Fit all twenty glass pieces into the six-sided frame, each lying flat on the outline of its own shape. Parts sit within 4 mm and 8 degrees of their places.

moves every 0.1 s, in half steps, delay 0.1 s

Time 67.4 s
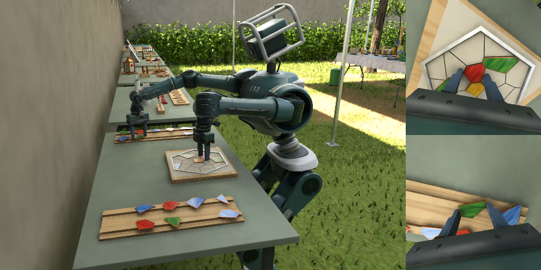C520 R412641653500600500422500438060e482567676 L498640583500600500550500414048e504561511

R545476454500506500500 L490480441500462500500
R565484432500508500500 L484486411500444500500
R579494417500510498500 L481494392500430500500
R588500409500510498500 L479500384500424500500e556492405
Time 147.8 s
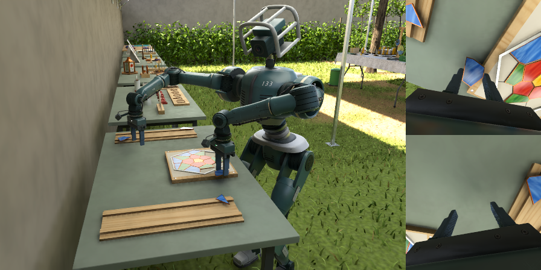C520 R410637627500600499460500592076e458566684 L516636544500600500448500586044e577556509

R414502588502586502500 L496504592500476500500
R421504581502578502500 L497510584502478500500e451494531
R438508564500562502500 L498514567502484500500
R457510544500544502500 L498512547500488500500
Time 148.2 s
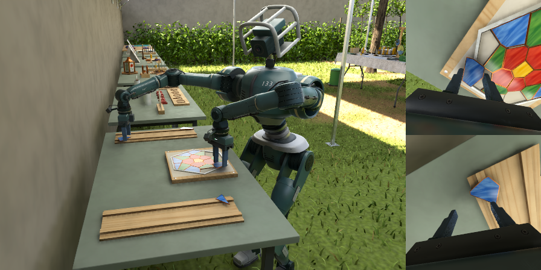C520 R395638643500600500511500599076e458568683 L515638561500600500437500577044e567554515

R478508522500522502500 L498508525
hold
R500500498500500500500 L500500500
hold
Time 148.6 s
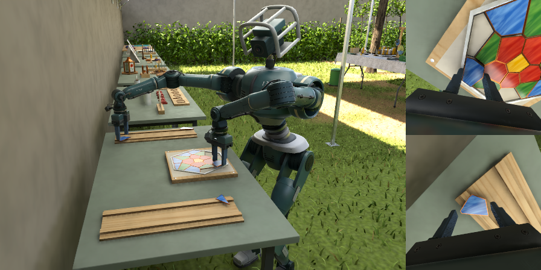C520 R391639647499600500525500597076e457569682 L515639565500600500434500575044e564555516

R500500500
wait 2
R500508500 L500502500
R500514500 L498504500
R500516498 L498506500
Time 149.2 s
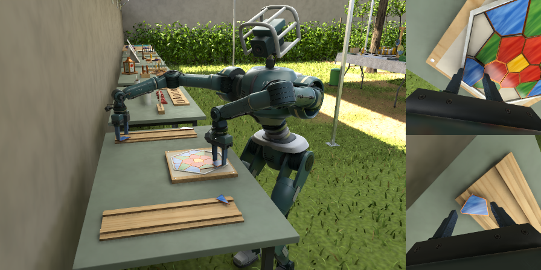C520 R391640647499600500525500597076e457570682 L515639565500600500434500575044e564555516

R500514498
hold
hold
hold
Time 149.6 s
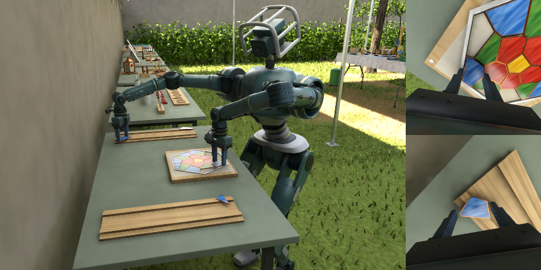C520 R391642647499600500525500597076e457570681 L515640565500600500434500575044e564555517

hold
hold
hold
hold
L500498498
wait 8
R500500500500500500481 L502500500500498500510
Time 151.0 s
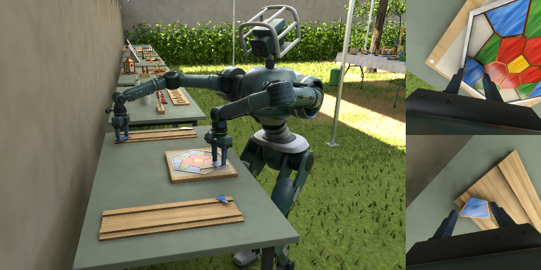C520 R391642647499600500525500597076e457570681 L515640565500600500434500575044e564555516

L502500500500498500506
hold
hold
hold
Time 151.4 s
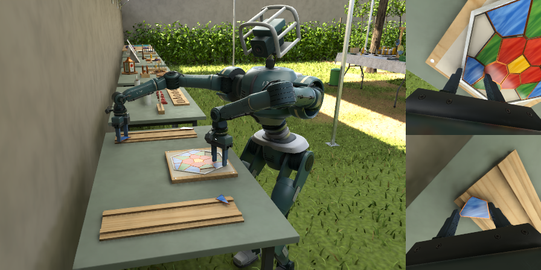C520 R391642647499600500525500597065e457570681 L515640565500600500433500575050e564555516

hold
hold
R500500500500500500490
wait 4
R500490500 L500492500
R506480499500498500500 L500482498500504500492
R528474487500488500500 L499482484500514500500
R558476473500474500500 L500490467500526500500
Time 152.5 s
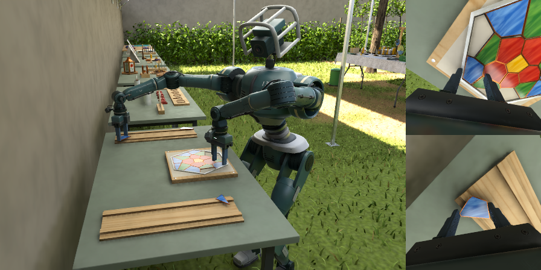C520 R392640647499600500524500597065e458569684 L515637564500600500435500576042e566554516

R586486460502462500500e519480549 L497496450500540500500
R605494451500454498500 L497498438500550500500
R614500445500450498500 L498500431500556500500
R617500447500448498500 L498500431500556500500
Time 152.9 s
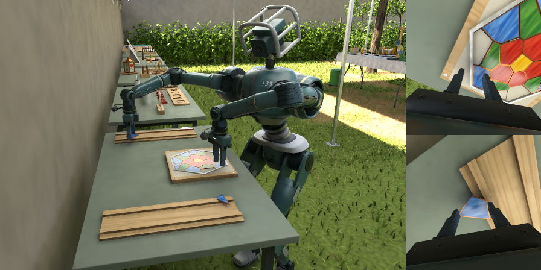C520 R410637638499600500496500600065e462566693 L514636553500600500460500592042e572556511

R617500447500448498500 L498500433500556500500
R617500447500448498500 L498500433500556500500
R616500445500448498500 L498500431500556500500
R616500445500448498500e493490483 L496500432500556500500
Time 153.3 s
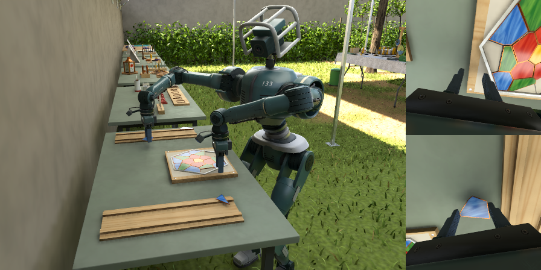C520 R437637625499600500455500589065e463567696 L514636537500600500505500600042e579558507

R614502445500448498500e489484472 L496500434500556500500
R614500445500448498500 L496500434498556500500e517502493
R615500447500448498500 L498500433498556500500
R613498448500448500500 L496498434500556502500
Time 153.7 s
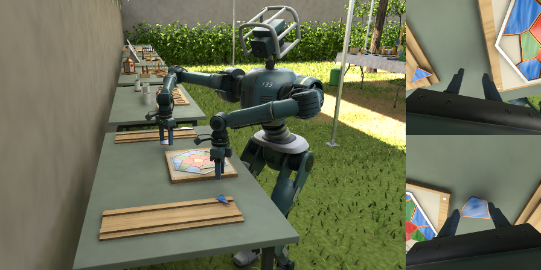C520 R462637614499600499425500567065e460563688 L513636523500600499543501590042e583560505

R613502448500448500500 L498502433500556500500
R614500445500450498500 L498500431500558500500
R612500446500450498500 L498500431500558500500
R610500446500450498500 L498500433500556500500
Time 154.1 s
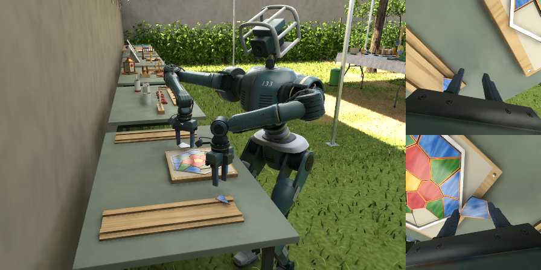C520 R483637604500600499408500539065e456561669 L513636511500600500572500569042e586563504

R605504449500452500500 L497504438498552500500
R596508455500456500500 L498508443498548500500
R575512464500466498500e513500410 L498510456500538500500
R552514474500476498500 L498508468500526500500
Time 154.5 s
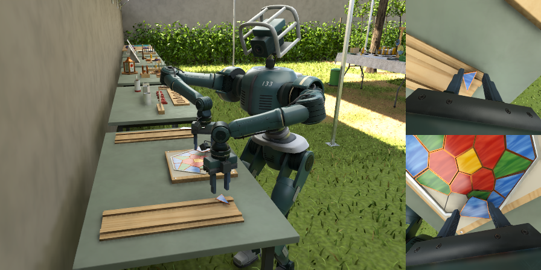C520 R504638594500600500400500506065e457561647 L513637498500600500592500540042e586566503

R526508487498488498500 L497504484500514500500
R509502496
R500500500500500500500 L500500500
hold
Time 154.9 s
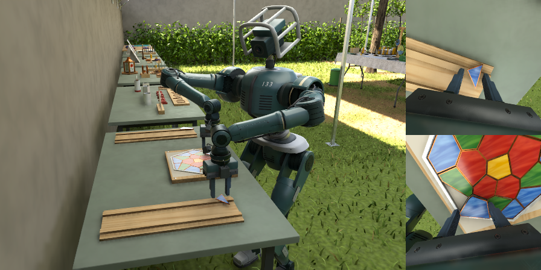C520 R509640592501600499400501499065e458561643 L512638495500600500595500531042e586566504

hold
hold
hold
R500504500 L500508500
R498506500 L500514502
